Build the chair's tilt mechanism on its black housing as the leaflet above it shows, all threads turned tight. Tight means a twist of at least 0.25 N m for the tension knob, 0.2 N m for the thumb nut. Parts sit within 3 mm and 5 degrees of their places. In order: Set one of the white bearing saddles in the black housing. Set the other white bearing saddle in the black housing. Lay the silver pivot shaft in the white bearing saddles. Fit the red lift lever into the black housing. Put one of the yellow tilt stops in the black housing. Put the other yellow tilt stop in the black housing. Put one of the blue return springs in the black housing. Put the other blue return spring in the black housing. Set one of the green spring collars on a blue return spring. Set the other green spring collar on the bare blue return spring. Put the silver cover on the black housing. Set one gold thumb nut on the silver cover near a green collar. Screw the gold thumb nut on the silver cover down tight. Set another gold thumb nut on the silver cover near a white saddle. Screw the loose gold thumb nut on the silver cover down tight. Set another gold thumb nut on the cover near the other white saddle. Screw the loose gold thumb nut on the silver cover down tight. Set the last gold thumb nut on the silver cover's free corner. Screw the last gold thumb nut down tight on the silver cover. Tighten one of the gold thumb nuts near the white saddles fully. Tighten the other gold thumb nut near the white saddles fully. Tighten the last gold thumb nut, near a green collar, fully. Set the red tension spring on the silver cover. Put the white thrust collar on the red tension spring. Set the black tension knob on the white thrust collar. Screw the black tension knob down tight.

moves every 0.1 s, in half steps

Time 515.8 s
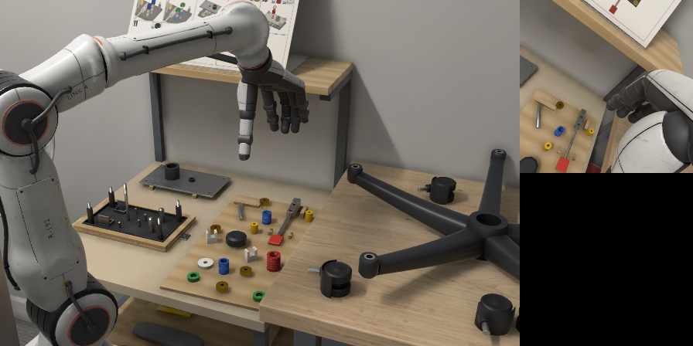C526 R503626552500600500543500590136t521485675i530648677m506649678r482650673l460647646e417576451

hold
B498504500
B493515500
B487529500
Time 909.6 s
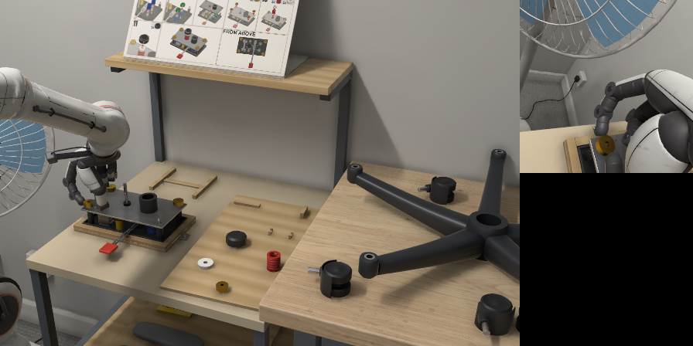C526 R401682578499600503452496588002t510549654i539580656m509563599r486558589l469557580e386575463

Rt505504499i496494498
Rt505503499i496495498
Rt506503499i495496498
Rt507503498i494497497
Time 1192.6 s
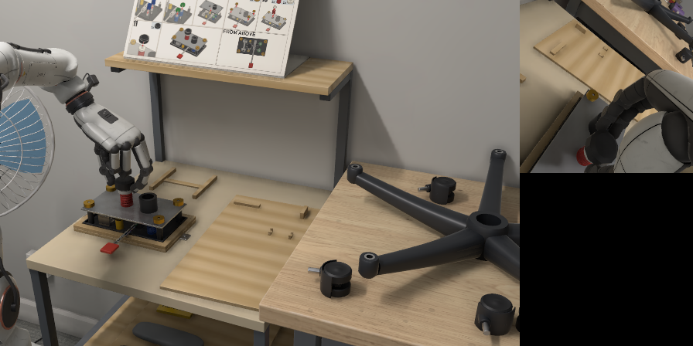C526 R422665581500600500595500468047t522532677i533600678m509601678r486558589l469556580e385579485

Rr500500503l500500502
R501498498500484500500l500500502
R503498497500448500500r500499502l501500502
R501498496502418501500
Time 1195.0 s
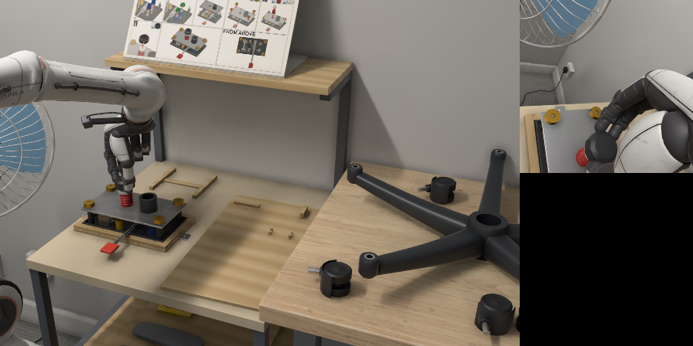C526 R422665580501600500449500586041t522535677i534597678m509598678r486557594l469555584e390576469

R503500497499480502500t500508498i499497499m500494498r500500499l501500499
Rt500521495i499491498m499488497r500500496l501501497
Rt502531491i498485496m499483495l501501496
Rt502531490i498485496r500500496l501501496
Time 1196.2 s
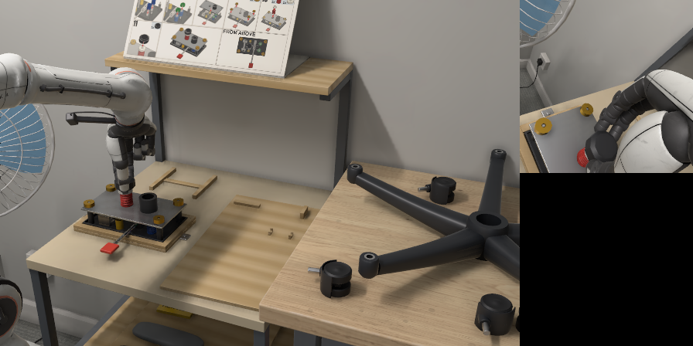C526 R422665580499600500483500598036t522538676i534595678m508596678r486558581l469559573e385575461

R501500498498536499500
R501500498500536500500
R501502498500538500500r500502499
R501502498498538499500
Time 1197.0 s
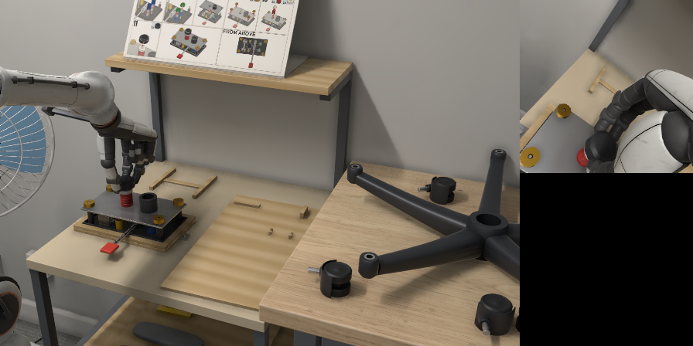C526 R422665580499600500537500593036t523538676i534595678m508595677r486561579l469560572e382575452

R503502497497538500500
R503502497497538500500
R503502497498538499500
R503502497498538499500t500531490
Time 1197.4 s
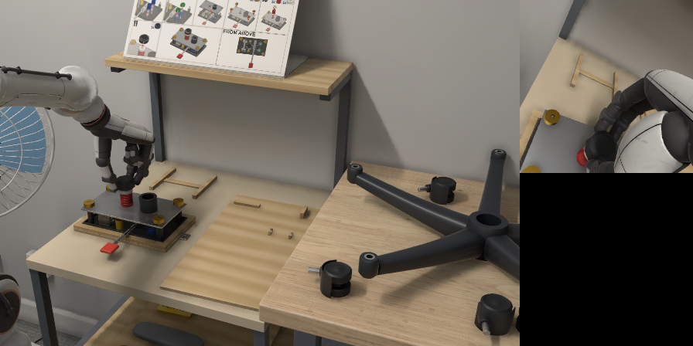C526 R422665580500600501561500579036t523538676i534595678m508595677r486561579l469560572e382575453

R503502497497536500500
R503502497497536500500
R503502497497538500500
R503502497499538502500
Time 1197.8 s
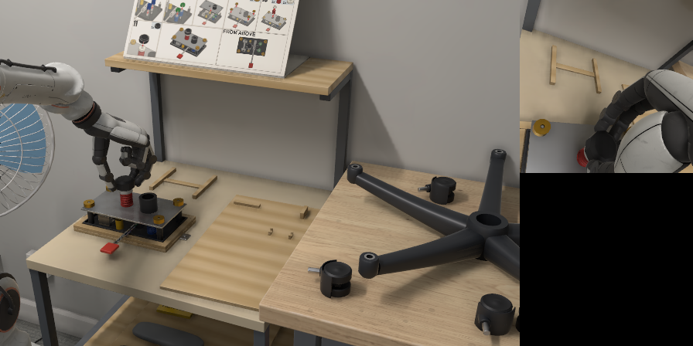C526 R422665581500600501581500559036t522537676i534595678m508595677r486561579l469560572e384575457

R503500497499538502500
R503500497497538500500
R503502497497538500500
R503500497497538500500
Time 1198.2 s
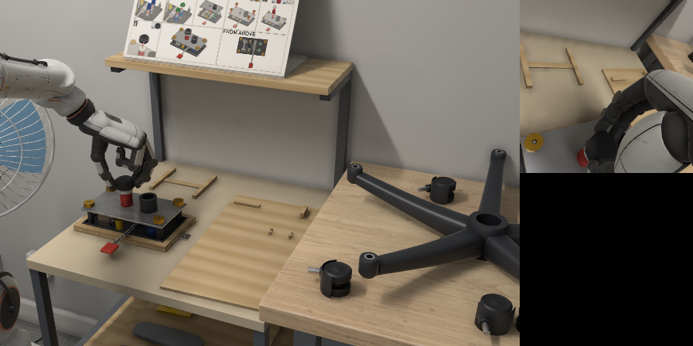C526 R422665581500600502594500534036t521537676i534594677m508595677r486561579l469560572e384575463

R503500497497536500500
R503500497499538502500
R503500497499538502500
R501500496499538502500
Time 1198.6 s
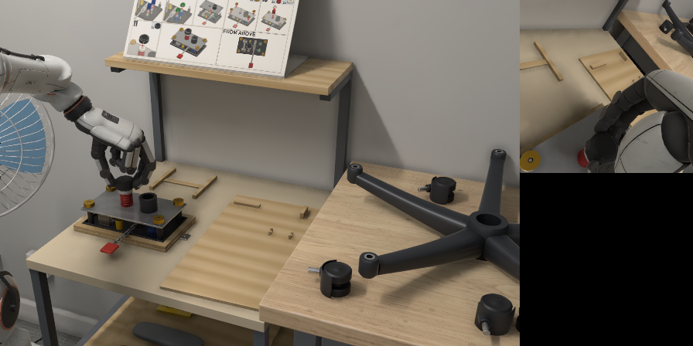C526 R422665581500600502600500507036t521537676i534594677m508595677r486561579l469560572e385576472

R501500496499538502500
R501500496497536500500
R501500496496536502500
R501500496497538503500
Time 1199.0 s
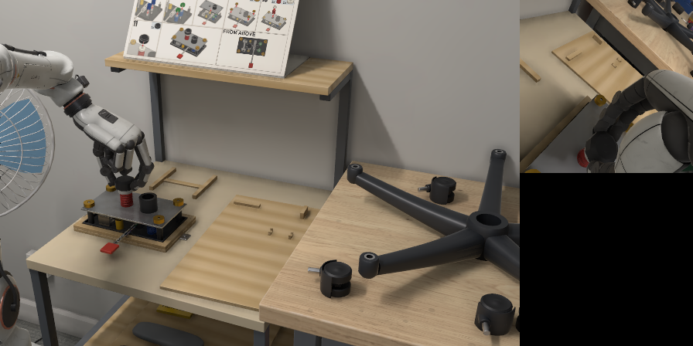C526 R422665581501600501598499480036t521537676i534594677m508595677r486561579l469560572e385577481

R501500496499528502500
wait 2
Rt503529492i498489497m500485495
Rt501513497i499495499m500493498
Rt500499500i500501500m499500500
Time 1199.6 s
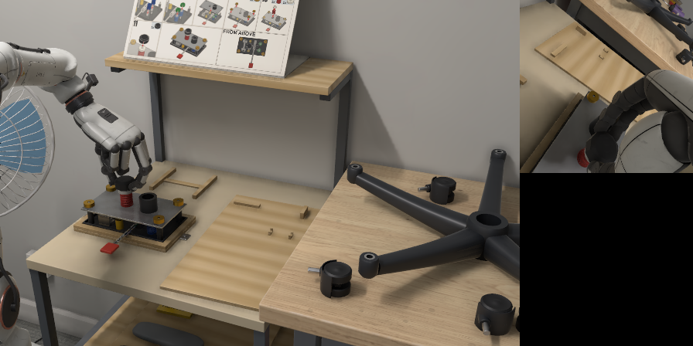C526 R422665581501600501595499468037t520537676i534594678m509596678r486561579l469560572e385579485

Rm500501500
Rt500499500i500502500m500502500
Rt500499500i500502500m500502500
Rt500497500i500504500m500504500
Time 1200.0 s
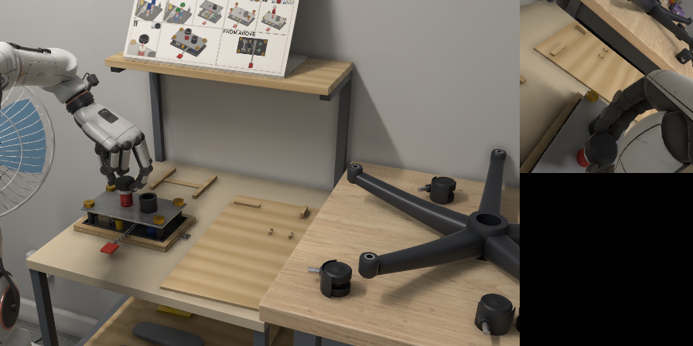C526 R422665581500600501595500468043t520533677i534597678m508598678r486561579l469560572e385579485

Rm500503500
hold
Rr500499502l500499502
Rt501500500i500501500r500497509l501497508
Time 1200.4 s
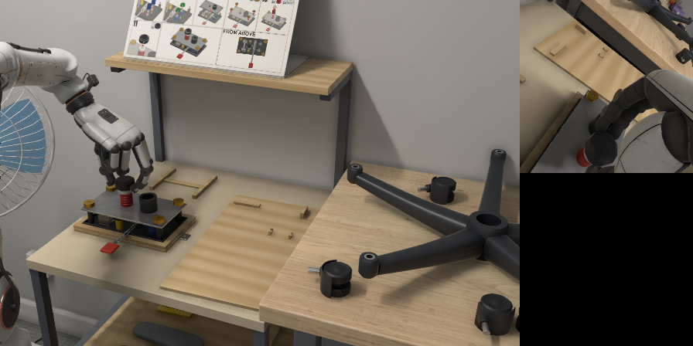C526 R422665581500600501595500468047t520531676i534600678m508601678r486560581l469559573e385579485

Rr500498506l500498505
Rl501498508
Rr500497505l501499506
Rr500497505
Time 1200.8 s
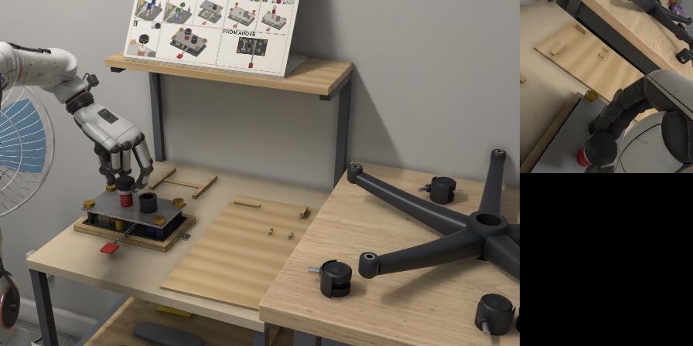C526 R422665581500600501595500468048t521532676i534600678m508601678r486556589l469556583e385579485

Rr500498504
R501498498502472501500r500501502
R503498497502432501500r500501502l500500501
R502498494500410500500r500501502
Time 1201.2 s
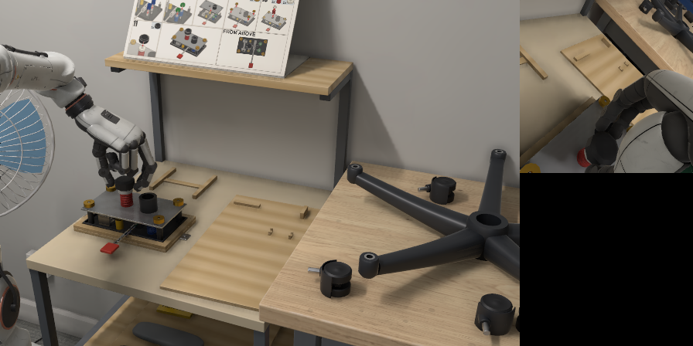C526 R422665581499600500600501501048t521532676i534601678m508601678r486556593l469556584e385577478

R500498494500406500500
R498498496503412500500
R501496496504416501500
R501496496504424501500
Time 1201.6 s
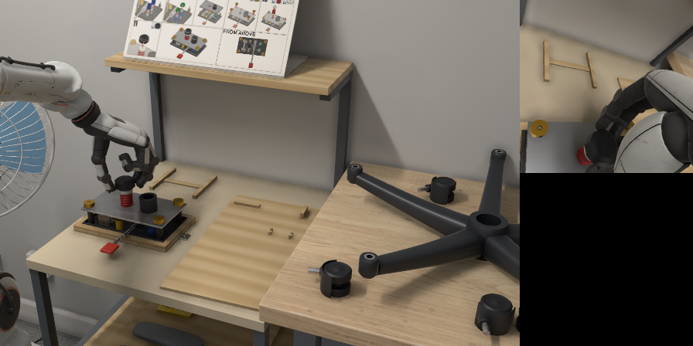C526 R422666580499600499579501561048t521532676i534601678m508601678r486557593l469556585e384575459

R503496497504440501500
R501498498503448500500
R501498498503454500500
R501496498502454501500
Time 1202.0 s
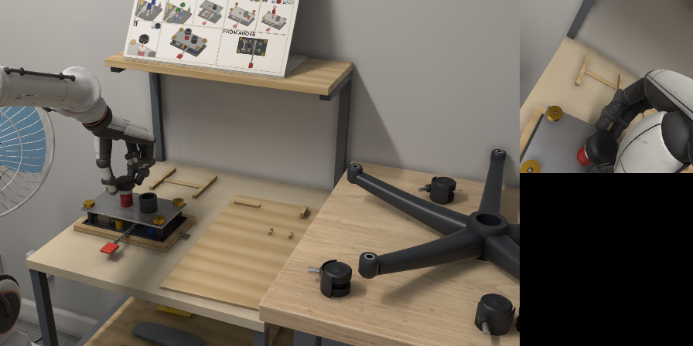C526 R422666580500600499549501587048t521532676i534601678m508601678r486557593l469556585e382575453

R501496498502456501500
R501498498503458503500
R501498498503456503500
R503498500502456501500
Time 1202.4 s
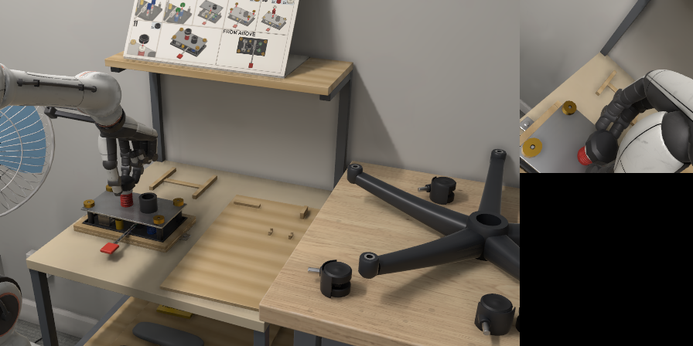C526 R422665580500600499518501598048t521532676i534601678m508601678r486557593l469556585e382575454

R503498500502454501500
R501498498502454501500
R501496498502452501500
R501498498502452501500t500502500i500499500m501498500
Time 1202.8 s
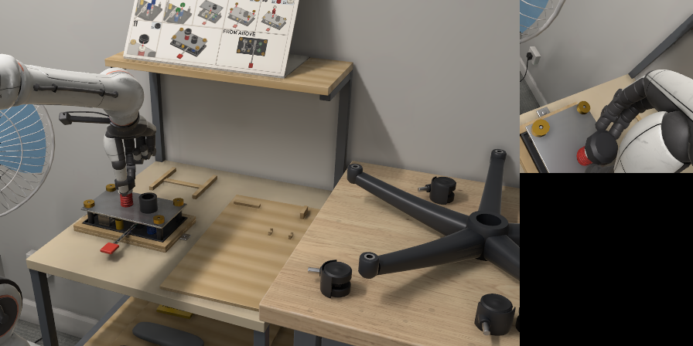C526 R422665580501600499483501599048t521532676i534601678m508601678r486557593l469556585e384575459

R501498498500444503500t500505500i500496500m501495500
R501498498500434503500
R503500500500440503500t500504500i499496500m500501500
R501500498500464503500t500501500i499500500m500499499
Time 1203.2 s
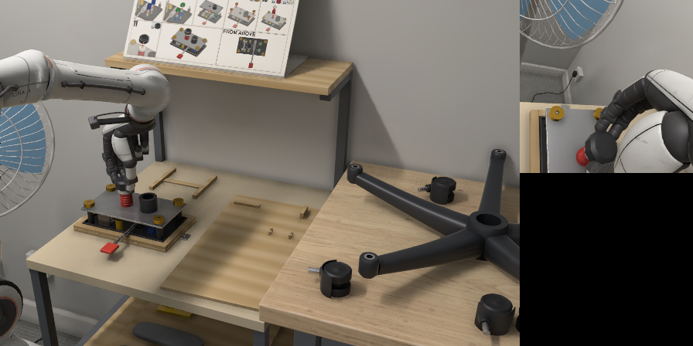C526 R422665580501600500444500583041t522535677i534597678m509599678r486557593l469556585e391576470

Rt500512497i499495499m499493498r500501498l501500498
Rt501524493i499489497m499487496r500500496l501501496
Rt502531490i498485496m499484495r500500496
R500498500500506500500t501530491r500500496l501501496
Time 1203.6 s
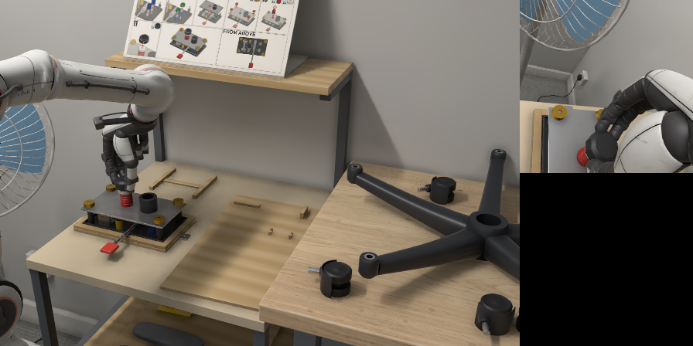C526 R422665580500600500442500582037t522538676i533596677m509596677r486557589l470557581e392576471

R500498500500520500500t501530491r500500496l501501497
R500498500500530500500m500485495r500501496l501501497
R500498500500536500500r500501496l500501497
R500498500500538500500i499487497r499501496l500500497
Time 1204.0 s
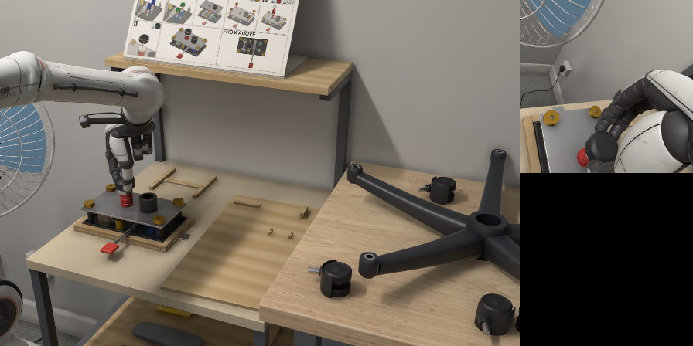C526 R422665580499600499463500593037t521538676i533595677m509596677r486558584l470558577e388575467

R500498500501536498500t502529491i499488497m499486495r499501496l500501497
R501500498500536497500t502531491i498487497m499485495l500501497
R501500498498536499500t502528492i498489497m499486495r500502497l500501497
R503500500500536500500t502530491i498487497m500485495
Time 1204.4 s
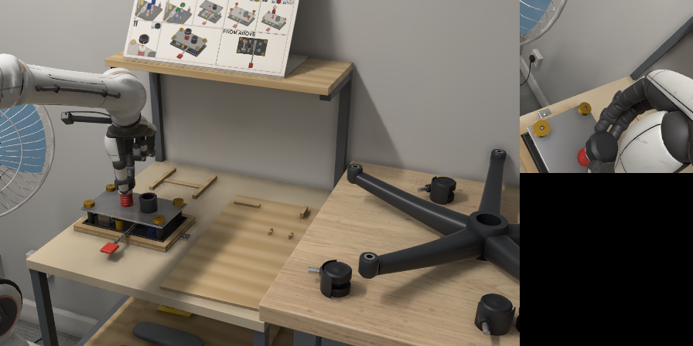C526 R422665580499600499489501599037t521538676i534595677m509596677r486559580l469559573e384575460

R501500498501538498500r500502499
R501500498500538497500r499502499
R503500500498536499500t503530491m499485495
R503502500498536499500t503523494i498492498m499488496
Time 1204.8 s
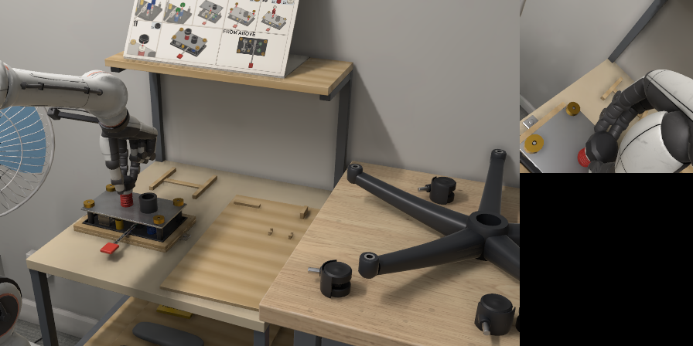C526 R422665580499600500517500599037t520537676i534594678m510596678r485561579l469559572e382575455

R504502498498538499500t504525493i498490497m499487496
R503502497498538499500t504529492i498489497m499485495
R503502497498538499500t504531491i498488497m499484495
R504502498498538499500
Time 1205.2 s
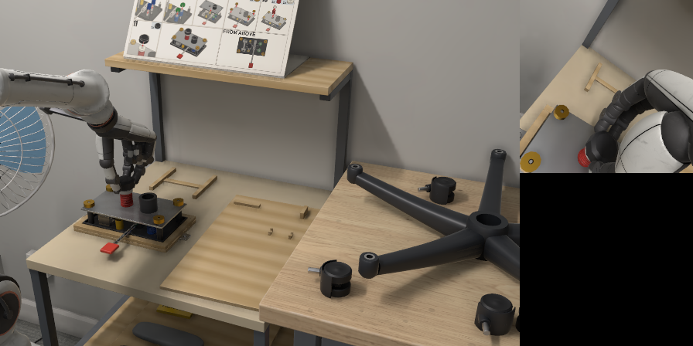C526 R421665580499600500544500590037t519538676i534594677m509596678r485561579l469559572e382575452

R504502498498538499500t505531491
R504502498497538500500t506531491
R505502497497538500500
R505502497498536499500
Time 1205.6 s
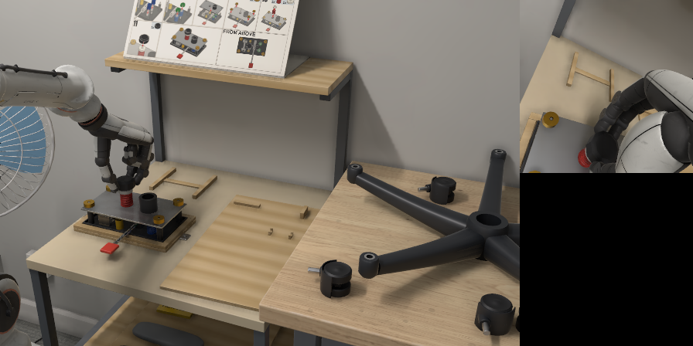C526 R421665581499600501566500575036t517537676i534594677m510597678r485561579l469559572e383575453

R504502495498528499500t509531490
R505502497497518500500
R507502495497514500500
R505502494497516500500
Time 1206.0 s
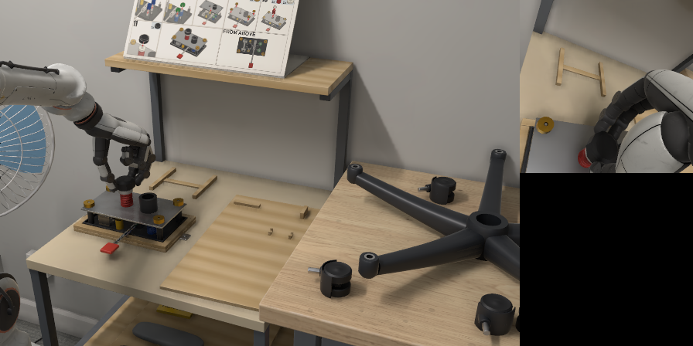C526 R421665581500600501574499567036t517537676i534593677m510597678r485561579l469559572e383575455

R501500498500498500500t511532491m498484494
hold
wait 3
Rt509524494i498491498m500488496
Rt503508499i499497500m500496499
